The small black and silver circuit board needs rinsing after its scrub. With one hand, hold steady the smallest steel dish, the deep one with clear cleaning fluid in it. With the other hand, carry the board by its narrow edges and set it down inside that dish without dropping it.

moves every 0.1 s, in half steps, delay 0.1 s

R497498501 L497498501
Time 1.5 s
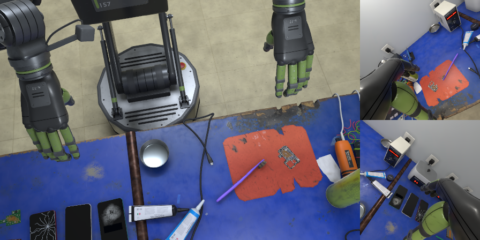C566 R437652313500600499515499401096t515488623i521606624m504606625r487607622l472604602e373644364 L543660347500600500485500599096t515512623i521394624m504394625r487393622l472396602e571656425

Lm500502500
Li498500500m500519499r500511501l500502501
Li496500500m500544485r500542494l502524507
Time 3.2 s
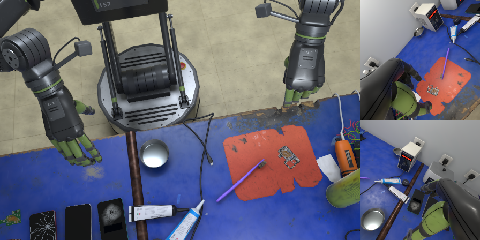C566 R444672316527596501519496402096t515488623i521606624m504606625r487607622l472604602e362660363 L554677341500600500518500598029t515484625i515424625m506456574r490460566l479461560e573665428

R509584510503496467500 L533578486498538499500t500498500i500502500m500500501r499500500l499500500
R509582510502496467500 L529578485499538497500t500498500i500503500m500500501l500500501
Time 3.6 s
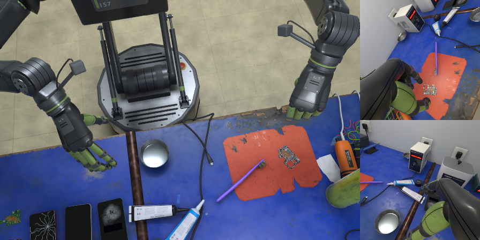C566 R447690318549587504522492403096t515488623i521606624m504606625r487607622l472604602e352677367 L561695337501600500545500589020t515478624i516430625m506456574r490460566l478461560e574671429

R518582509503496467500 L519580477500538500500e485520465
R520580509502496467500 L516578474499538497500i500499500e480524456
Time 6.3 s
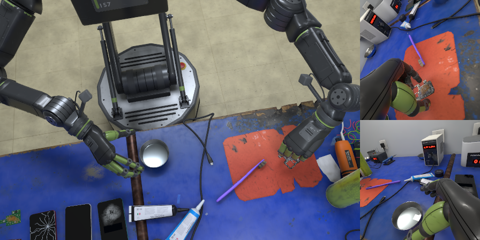C566 R458717321576564510524486404096t515488623i521606624m504606625r487607622l472604602e348704376 L565727323502600499579499561024t515480624i515426625m506456575r490460566l479461560e562681406

L499504496
L498504495
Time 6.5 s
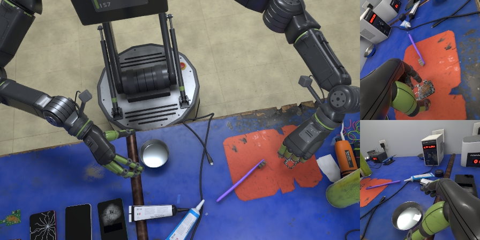C566 R458717321576564510524486404096t515488623i521606624m504606625r487607622l472604602e348704376 L565728323502600499579499561024t515480624i515426625m506456575r490460566l479461560e561681405

L497506497503500499500
L497506497
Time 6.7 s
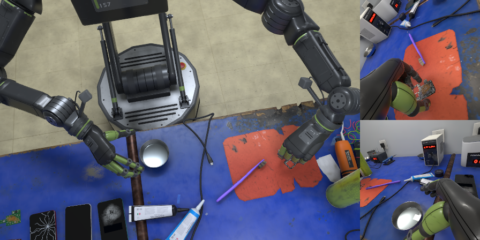C566 R458717321576564510524486404096t515488623i521606624m504606625r487607622l472604602e348704377 L565729322502600499579499561024t515480624i515426625m506456575r490460566l479461560e560682404

L498504495
L498504495
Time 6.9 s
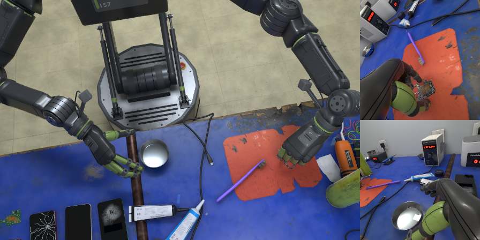C566 R458717321576564510524486404096t515488623i521606624m504606625r487607622l472604602e348704377 L565730321502600500579498561024t515480624i515426625m506456575r490460566l479461560e559682403

L497506497
L497508497
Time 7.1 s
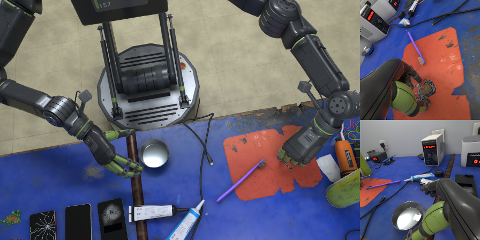C566 R458717321576564510524486404096t515488623i521606624m504606625r487607622l472604602e348704377 L565730321502600500579498561024t515480624i515426625m506456575r490460566l479461560e558682402

L499506496
L499496502
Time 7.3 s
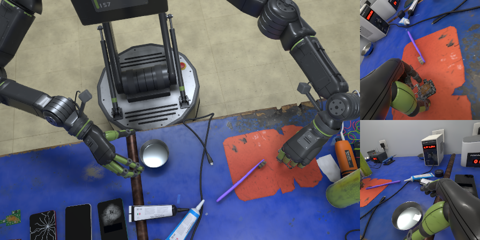C566 R458717322576564510524486404096t515488623i521606624m504606625r487607622l472604602e348704377 L565731320502600500579498561023t515480624i515427625m506456575r490460566l479461560e557682401

hold
L499498504
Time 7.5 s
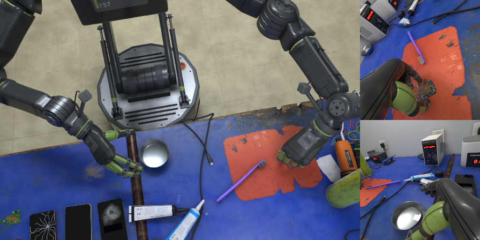C566 R458717321576564510524486404096t515488623i521606624m504606625r487607622l472604602e348704377 L565731320502600500579498561024t515480624i515426625m506456575r490460566l479461560e557682400

hold
hold
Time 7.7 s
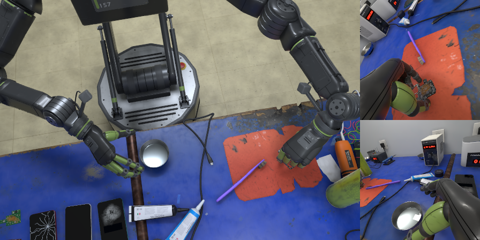C566 R458717321576564510524486404096t515488623i521606624m504606625r487607622l472604602e348704377 L565731320502600500579498561024t515480624i515426625m506456575r490460566l479461560e557682401

hold
R509508503 L499500502
R521518506 L501502503t500495500i500504500
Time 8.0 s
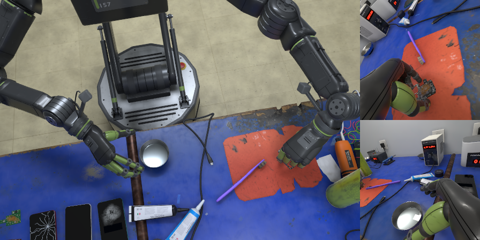C566 R458717321576564510524486404096t515488623i521606624m504606625r487607622l472604602e348704376 L565731320502600500579498561024t515480624i515426625m506456575r490460566l479461560e557682401

R530526507
R532528505 Lt500495500
